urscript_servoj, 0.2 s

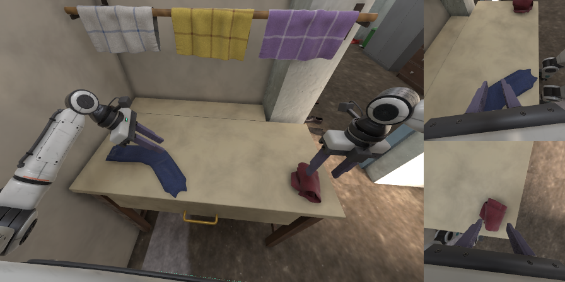R joints 90 62 -99 105 88 -81 -137, 444 -320 888, 0 1 -100, 0 -100 -1, 71. L joints 28 39 -13 94 72 -92 -50, 509 240 880, 19 -53 -83, -94 -33 0, 38. Torso joints 372. Base. Head 6 49. Camera 148 8 1338, 66 7 -75, 10 -100 0
servoj([1.5749, 1.0901, -1.7356, 1.8270, 1.5348, -1.4088, -2.3977]) # right
rq_move(114) # right
servoj([0.4924, 0.6720, -0.2223, 1.6468, 1.2571, -1.6082, -0.8790]) # left
rq_move(179) # left
set_torso([0.372])
set_base([0.000, 0.000, 0.0000])
set_head([0.0993, 0.8501])

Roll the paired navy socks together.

servoj([1.5752, 1.0910, -1.7360, 1.8285, 1.5343, -1.4088, -2.3969]) # right
servoj([0.4640, 0.6787, -0.2403, 1.7472, 1.2117, -1.6180, -0.7663]) # left
rq_move(173) # left
